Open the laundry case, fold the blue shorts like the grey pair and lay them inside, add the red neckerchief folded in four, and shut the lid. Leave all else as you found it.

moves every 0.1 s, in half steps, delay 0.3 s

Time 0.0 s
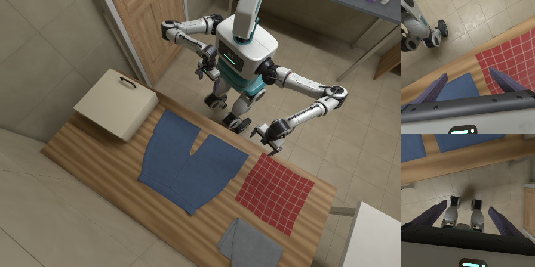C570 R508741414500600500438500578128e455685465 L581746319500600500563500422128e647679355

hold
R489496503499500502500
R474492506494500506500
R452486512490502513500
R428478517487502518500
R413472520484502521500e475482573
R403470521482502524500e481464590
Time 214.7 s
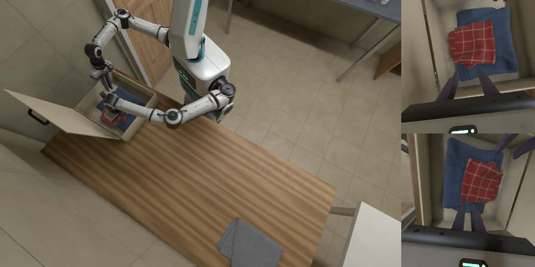C570 R352744411487597480447476419015e384691496 L373754365476597509555505583056e462699342

L498532499
L498522499
L498514499
L499508502
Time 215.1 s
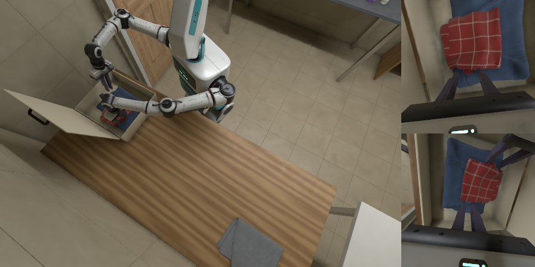C570 R352744411487597480447476419015e384691496 L371767367484599504555505583059e456704356

hold
hold
L504500497500500500490
L505500496500500500475
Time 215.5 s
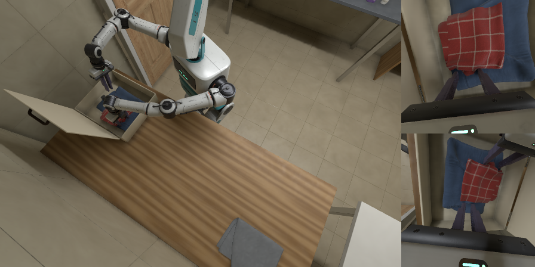C570 R352744411487597480447476419015e384691496 L371770367484599504555506583059e456705356

hold
hold
hold
hold
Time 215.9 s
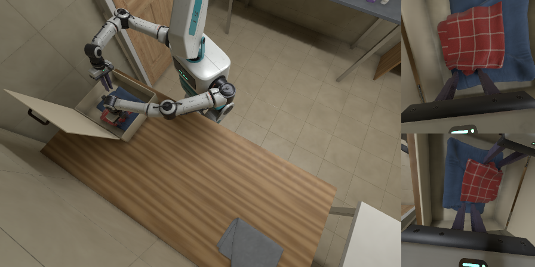C570 R352744411487597480447476419015e384691496 L371770367484599504555506583049e457706354

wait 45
L502500501500500500490
L502500501500500500490
L500500500500500500490
hold
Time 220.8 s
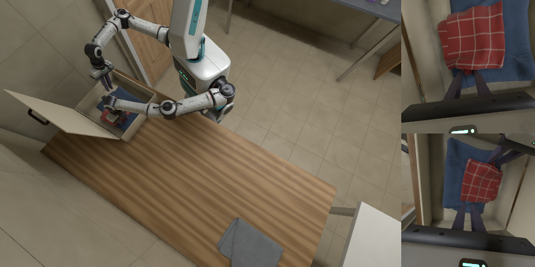C570 R352744411487597480447476419015e384691496 L371770367484599504555506583034e457706354

L500500500500500500490
L500500500
hold
L500500500500500500497
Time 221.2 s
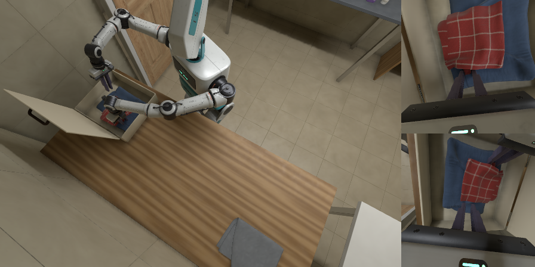C570 R352744411487597480447476419015e384691496 L372770367484599504555506583023e457706354

hold
hold
L500500500500500500492
L500500500500500500492
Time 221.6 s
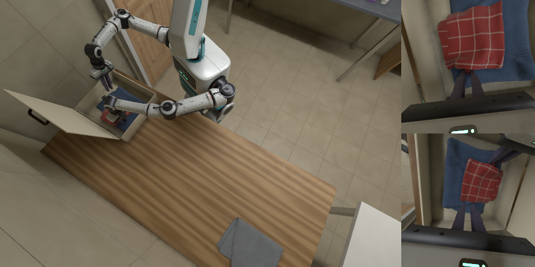C570 R352744411487597480447476419015e384691496 L372770367484599504555506583015e457706354

L500500500500500500495
hold
hold
hold
hold
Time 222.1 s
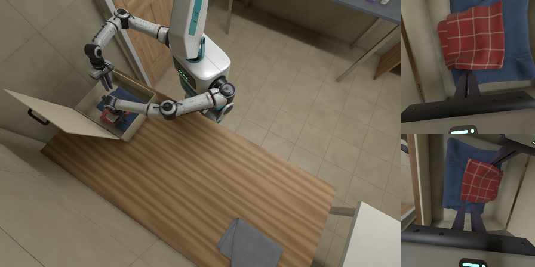C570 R352744411487597480447476419015e384691496 L372770367484599504555506583005e457706354

hold
L498498495499500502500
L496496486495500504500
L493496480494500506500
L491496479492500507500
L489496478491500508500
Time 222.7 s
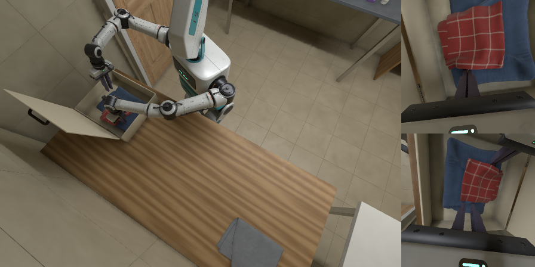C570 R352744411487597480447476419015e384691496 L371770366483599504555506583002e457706353

L488498480489500508500
L487500479489500508500
L486500480489500508500
L487500483492500507500
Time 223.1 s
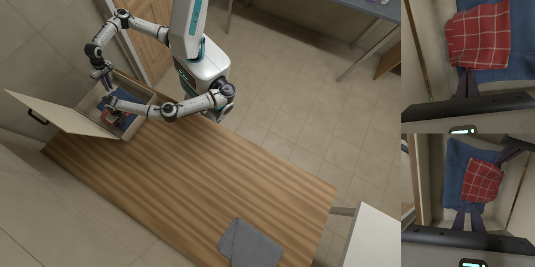C570 R352744411487597480447476419015e384691496 L369769362477597497554515583002e458705350

L491500488494500503500
L494500494
hold
L498500499499500502500
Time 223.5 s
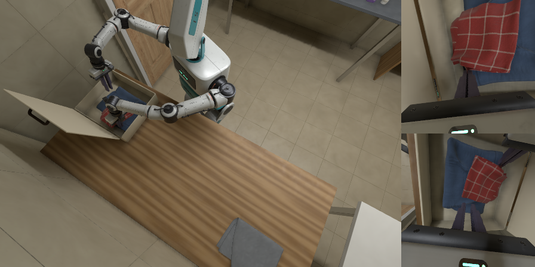C570 R352744411487597480447476419015e384691496 L367769358473596491553523581002e459705349

hold
L501500498
hold
hold
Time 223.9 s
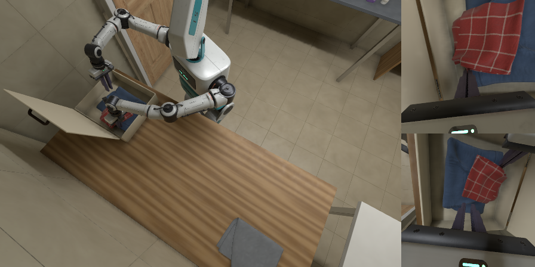C570 R352744411487597480447476419015e384691496 L366769357472595489553525581002e458705350

L500500500500500500514
hold
hold
hold
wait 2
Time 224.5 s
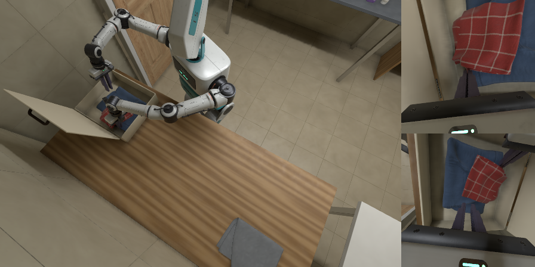C570 R352744411487597480447476419015e384691496 L366769357472595489553525581002e458705350

L498500499
L492500493495500504500
L485500487493500508500
L484498480491502511500
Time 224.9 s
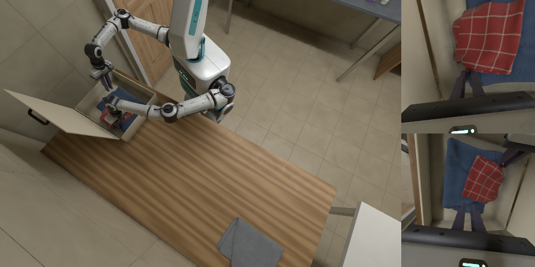C570 R352744411487597480447476419015e384691496 L366769357472595489553525581016e458705350

L488494477491502511504
L504480481498504512500
L523462488506506515512
L541444493515506518500
